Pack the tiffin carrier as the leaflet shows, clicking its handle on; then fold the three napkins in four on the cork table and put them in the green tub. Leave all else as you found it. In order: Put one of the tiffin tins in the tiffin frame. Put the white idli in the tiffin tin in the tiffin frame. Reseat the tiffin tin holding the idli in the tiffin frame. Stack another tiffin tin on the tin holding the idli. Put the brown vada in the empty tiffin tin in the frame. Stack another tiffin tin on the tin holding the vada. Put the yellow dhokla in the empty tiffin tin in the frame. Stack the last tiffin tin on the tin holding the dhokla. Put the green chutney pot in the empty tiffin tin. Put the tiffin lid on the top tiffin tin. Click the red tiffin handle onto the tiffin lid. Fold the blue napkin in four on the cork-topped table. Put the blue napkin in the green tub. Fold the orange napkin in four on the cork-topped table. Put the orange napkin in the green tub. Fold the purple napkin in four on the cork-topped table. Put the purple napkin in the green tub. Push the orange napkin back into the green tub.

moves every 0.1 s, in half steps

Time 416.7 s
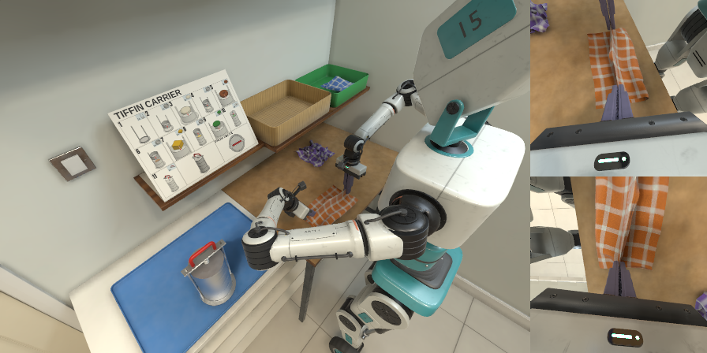C543 R589716451505600492442509581003e643612488 L543713419556576532558491419002e493629330

R491506513505500503500 L491510513505500503500
L493504506502500501500
hold
hold
hold
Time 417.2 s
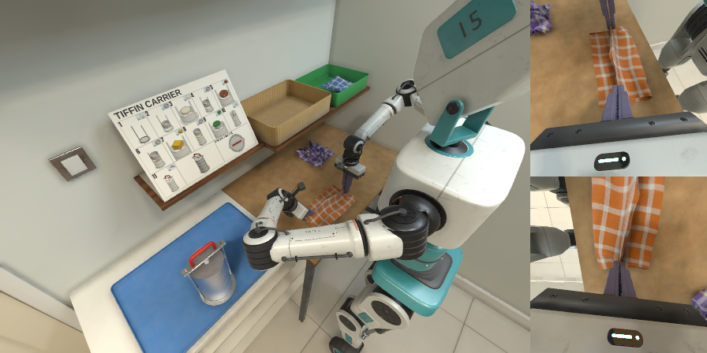C543 R588717452504600494442507581003e642612488 L542714420556576533558493419002e493630330

R497504505502500501500 L497506503502500501500
R492510510502498501500 L492510508503498503500
R488516517505496503500 L487516514503496503500
R483518521505496503500 L482522519503496503500
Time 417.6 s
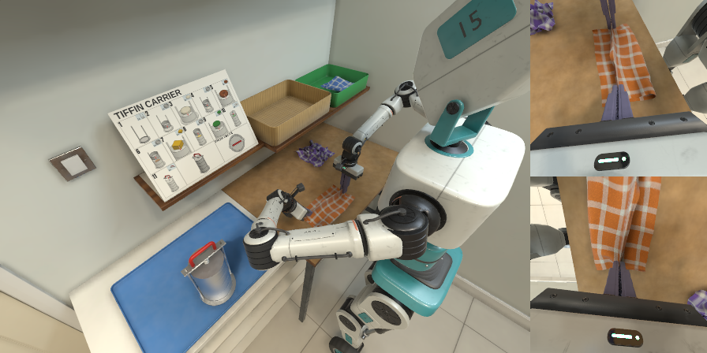C543 R586719455503600497440504580003e641613488 L540717422554576536560495420002e493632331

R481518521505496503500 L482522519505496505500
R483516521505496505500e491504498 L484520518505494505500
R488514517505496503500e491502498 L487514514
R492508510502496501500e496502499 L492508508502498501500
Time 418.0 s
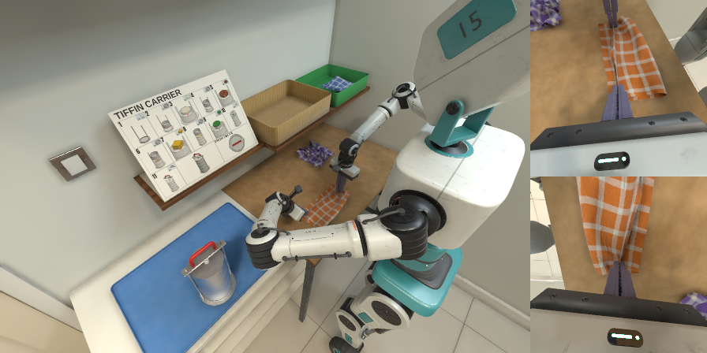C543 R582722459501600500438501578003e639614487 L537720426551576539562499422002e494634333

R495504505 L495504503
R499502502500500502500
R500502500
hold
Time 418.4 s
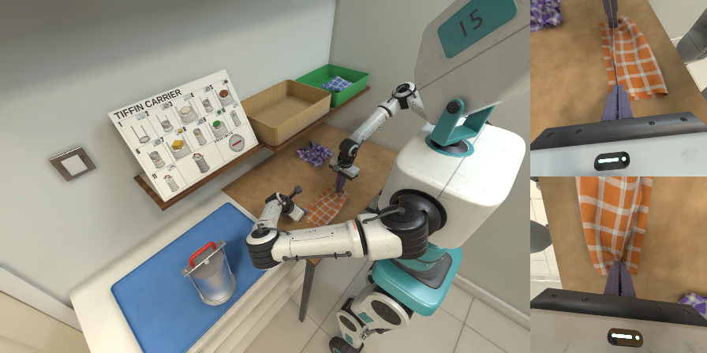C543 R582723459500600500438500578003e639615487 L537721426551576540562500422002e495635333

hold
R500500502500500500511 L498500500500500502512
R499500502500500500519 L497500503500500502520
R495502505 L495500505
R494502510500500500527 L492500508500500500528
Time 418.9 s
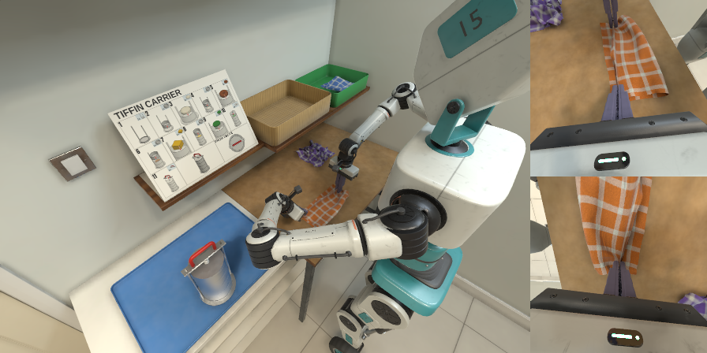C543 R582723460500600500438500578003e639615487 L536721427550577540562500422010e495634333

R492500510 L494500508
R492500508500500500518 L496500507500500500508
R493500506 L497500505
R495500505500500500508 L495500505500500500507
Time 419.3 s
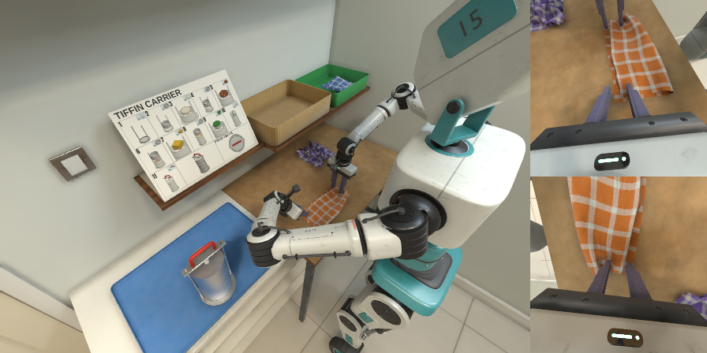C543 R580723462500600500438500578037e638615487 L535721428550576540562500422038e495635334

R493500506 L495500505
R494500508 L496500507
R496500507 L495500505
R495500505 L495500505
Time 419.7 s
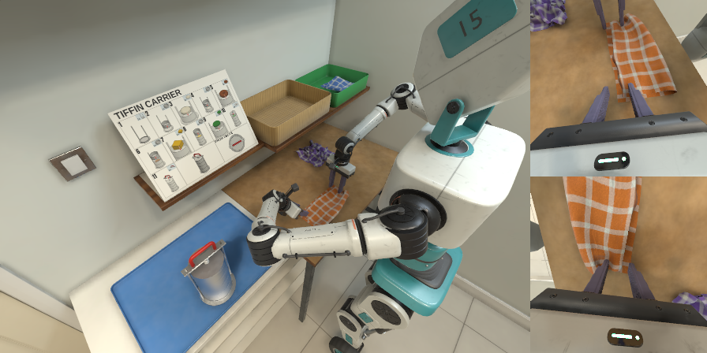C543 R579723463500600500438500578045e638615487 L534721429550576540562500422045e495635335

hold
hold
hold
R500486500 L500494498
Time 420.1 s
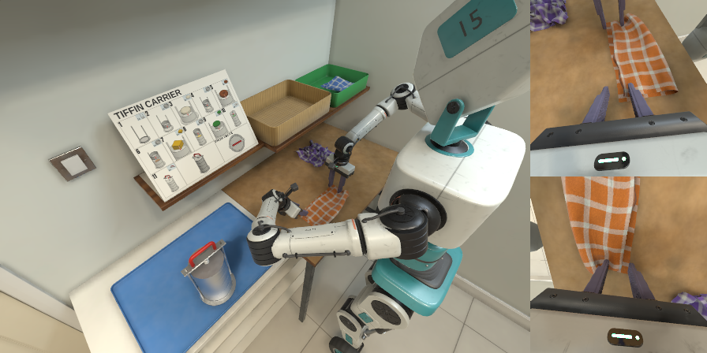C543 R579722463500600500438500578045e637615487 L533721430550576540562500422045e495635336

R500470500500502500500 L497486497
R500454498500504500500 L494476493
R499446496500506500500e511468501 L492468492
R493452489500514500500e500470498 L491466490e491472488
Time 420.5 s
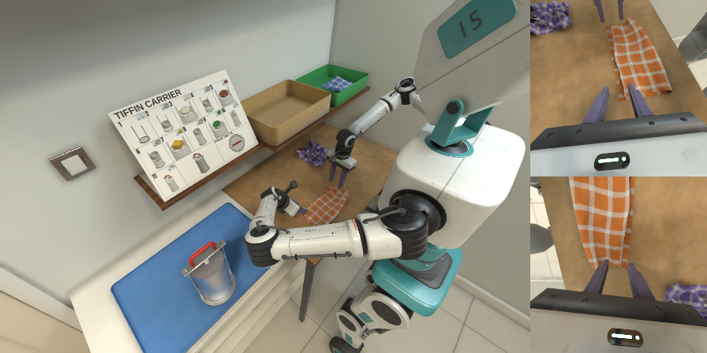C543 R578712463500600500441500581045e640610487 L532715428550577540562501422045e494633333

R487466483500522500500 L490468486e492474485
R484480475500526500500 L489470482498500500500e495480479
R481490474500526500500 L488474478
R481492472500526500500 L487478474497498503500
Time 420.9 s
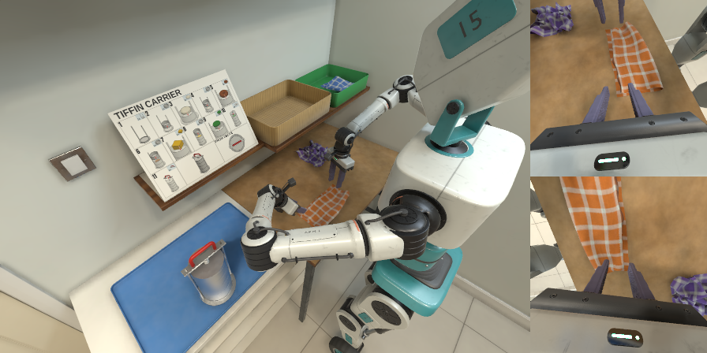C543 R574708457500600500458500591045e636607486 L529709424549577540563500422045e492628329

R480492470502528500500 L486482470495498505500
R480492470502528500500 L485486467495498505500
R481492472500528500500 L483488465495498505497
R481492472500528500500 L485490465
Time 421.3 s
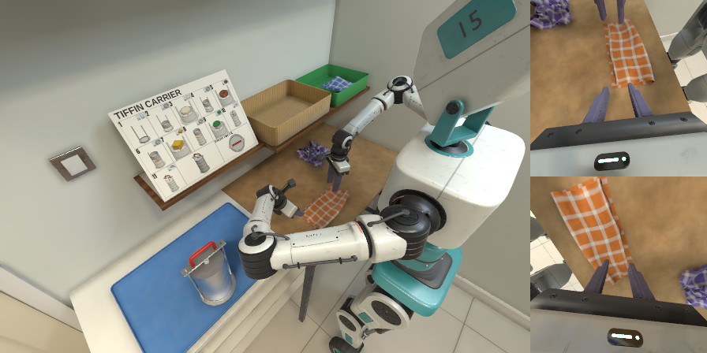C543 R570706451500600501479499598045e630607485 L526705416545581538564500423045e492623322

R481492472500526500500 L485488465497500503500
R481492472500526502500 L485488465495498505500
R481492472500528502500 L485488465495498505500
R480494470500528500500 L485488465495498505500
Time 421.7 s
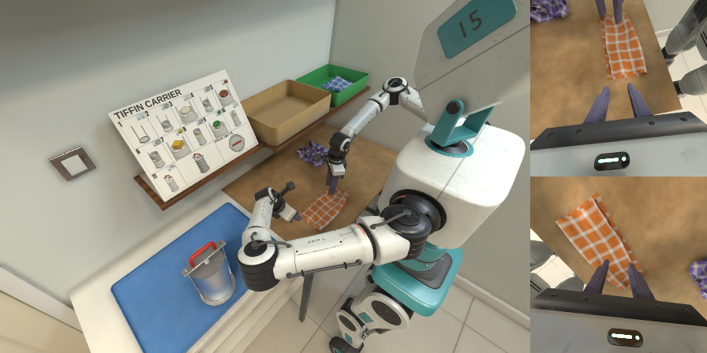C543 R566704445500600502500498600045e624607482 L523702408542583536565500424042e492620315

R480496470500526500500 L485488465495498503500
R478500468500526500500 L485490465495500503500
R476506469500528500500e462500479 L485490465495500505500
R475510467502528500500e461504477 L485490465495498505497e507484471
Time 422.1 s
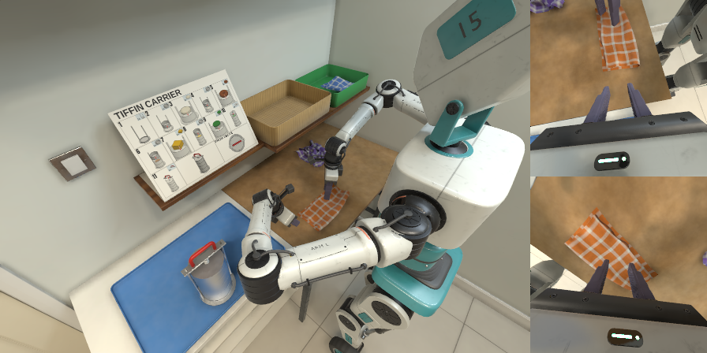C543 R560705438501600502521498598045e616607478 L519700400538586534566500425042e493618308

R473510467502526500500e464510478 L484492463495498505500
R473512467500526500500 L486494462493498506500
R473514467500528500500 L486496462493498506500
R473514467500528502500 L486496462494498508500
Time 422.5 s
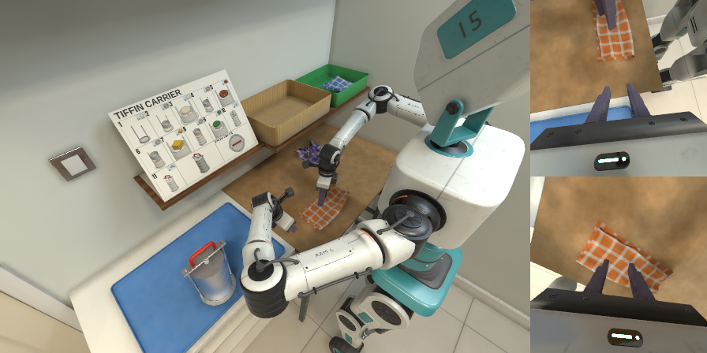C543 R554708430502600502542497591045e608610473 L516699392533589531567500426039e495615301

R475512467500526502500 L486498460492498508500
R475512465500526500500 L486498460491498506500
R473512466500528500500 L486498460493498506500
R473512467502528500500 L484496461494498508500
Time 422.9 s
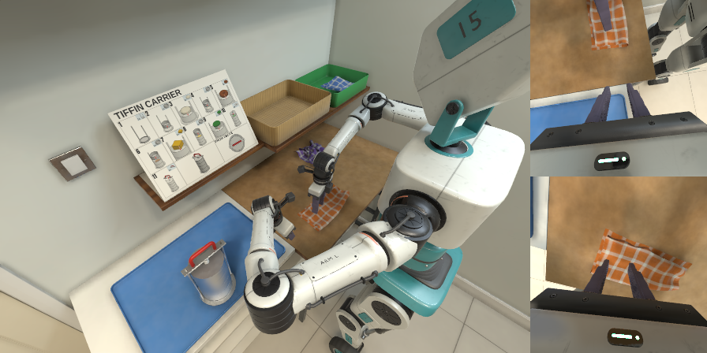C543 R548710423502600502560497580045e601614467 L513698383528592526569500427039e498614294

R475512467502526500500 L486496462494498508500
R476510469500524502500 L487498466493498506500
R477508475500522502500 L490498469493498506500
R485508481500516500500 L492498477495498503500
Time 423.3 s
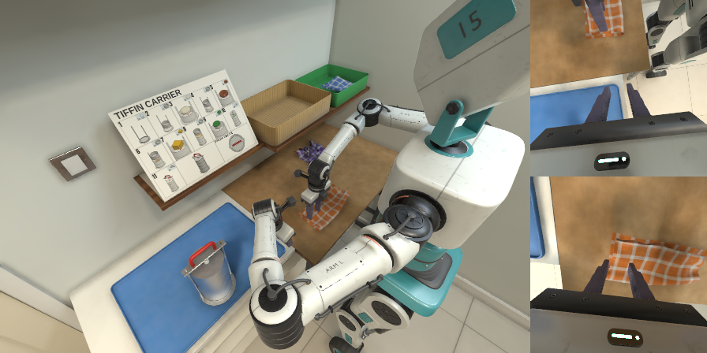C543 R543713416503600503573496568045e595616461 L510697376523595523570500429039e501614289

R491506488500510500500 L494498485
R495502495 L498500492498500500500
hold
hold
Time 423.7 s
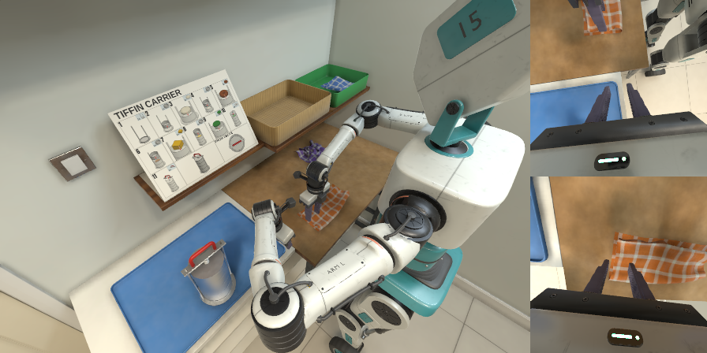C543 R543713415503600503575496566045e593617459 L510697374522595521570500429039e501614288

hold
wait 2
R500506500
R500516500
R498526499
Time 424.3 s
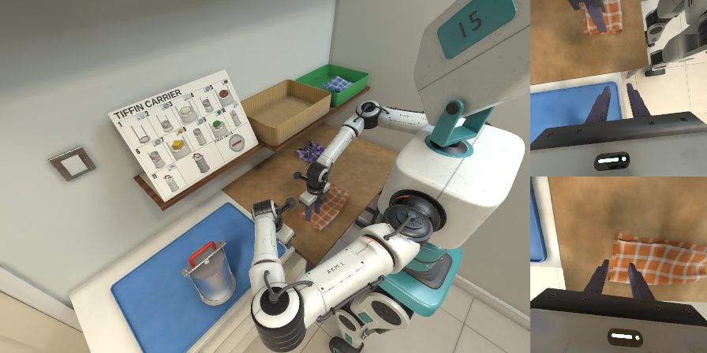C543 R543715415503600503575496566045e593618459 L510697374522595521570500429039e501614288

R498532499
R498534499
R496532501
R498524500
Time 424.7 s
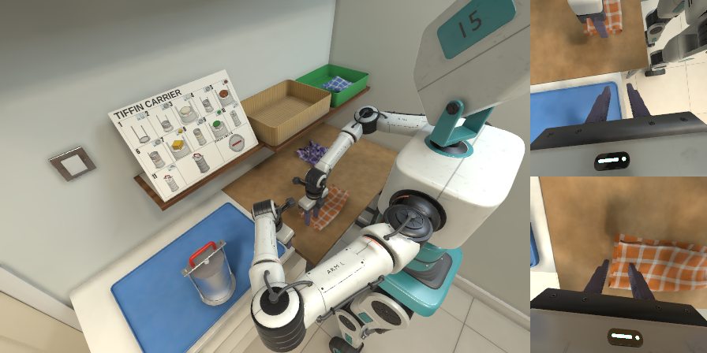C543 R542722415503600503575496566045e593623457 L510697374522595521570500429039e501614288

R498514499
R500506498
L498500500
hold
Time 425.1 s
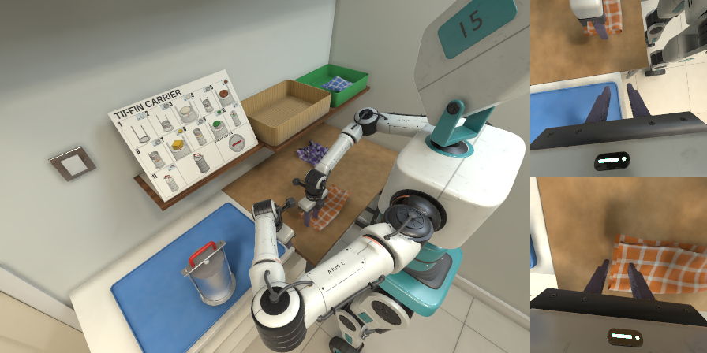C543 R542723415503600502575496566045e593624457 L510697374522595521570500429039e501613288

hold
R500506498500500500496
hold
R502506500
hold
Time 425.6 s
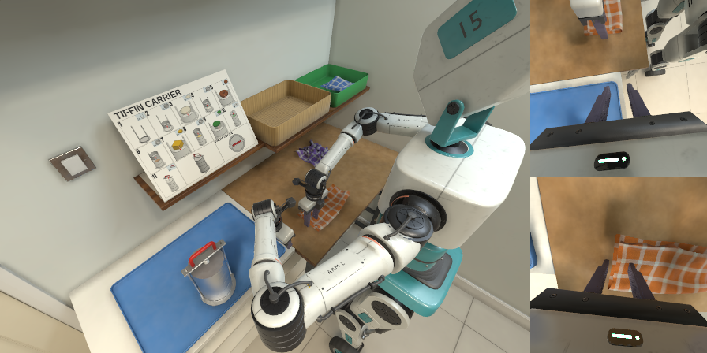C543 R542723415502600502575497566041e593624457 L509697374522595521570500429039e501613288

hold
hold
R502506500501500498494
R504506501
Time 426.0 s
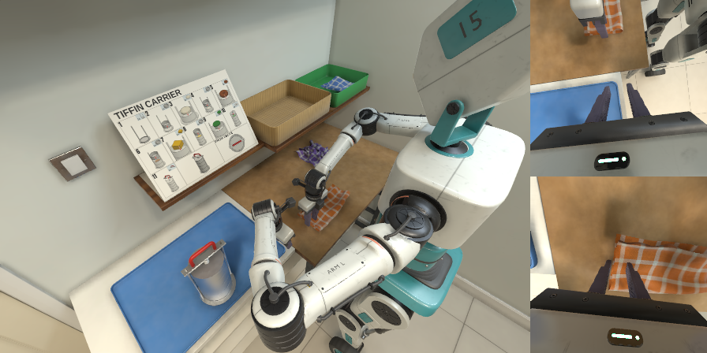C543 R542723415503600502575497566035e593624457 L509697374522595521570500429039e501613288

R507506504500500500495
R508506506
R508506506501500498495
R508506506
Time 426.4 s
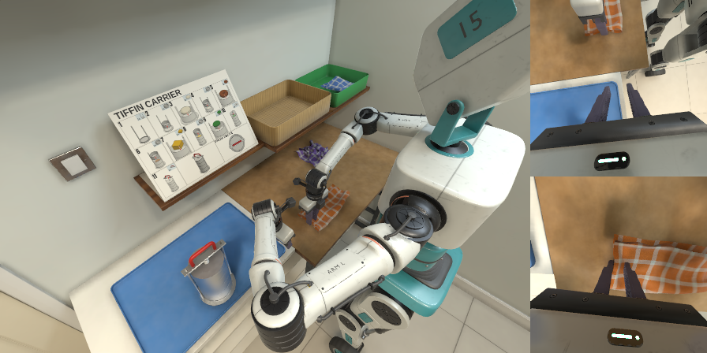C543 R542723416503600502575497566025e593624457 L509697374522595522570500429039e501613288

R508506506500500500495
R510506508
R508506506500500500495
R508506506
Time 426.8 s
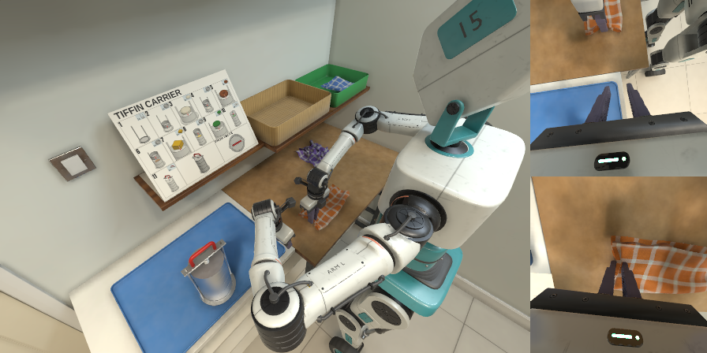C543 R543723417502600502575497566014e594623459 L509697374522595522570500429039e501613288

R508506506501500498495
R508506508
R508506506500500500497
R510506508
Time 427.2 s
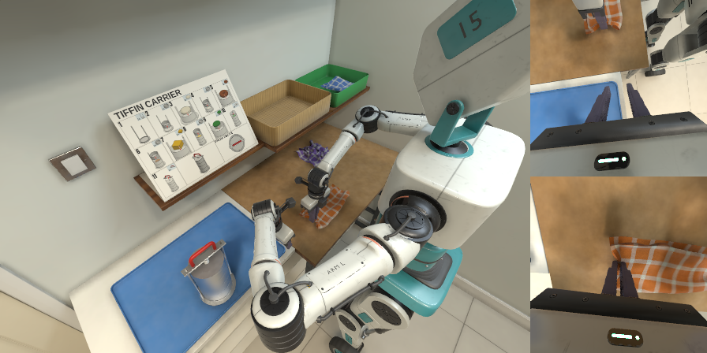C543 R544723417502600502575497566007e595623459 L509697374522595522570500429039e501613288

R510506508
R508506508
R506506507501502498497
R505506505
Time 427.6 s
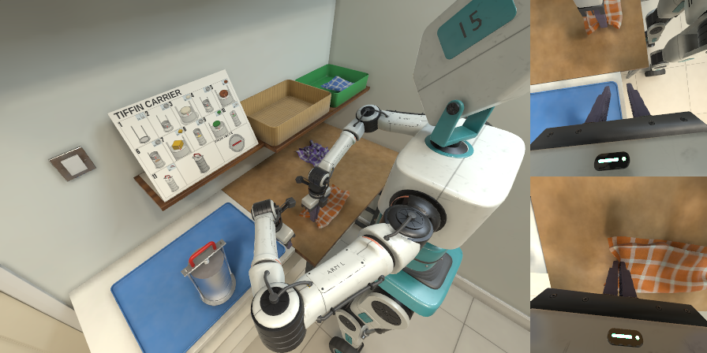C543 R545723418502600502575497566004e595623460 L509697374522595522570500429039e501613288

hold
hold
R508498508498500500500
R514488513497500503500
R516470516494500508500
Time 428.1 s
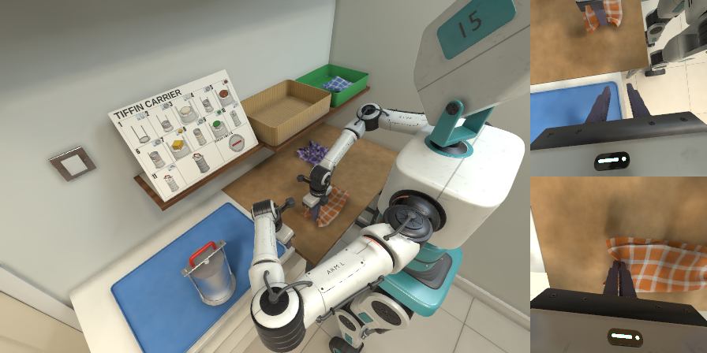C543 R547722419501600501576498566004e597622463 L509697375522595521570500429039e501614288

R521458519490500511500e540464546
R526456522488500511500e552466551
R529458526488500511500
R532460529490498511500
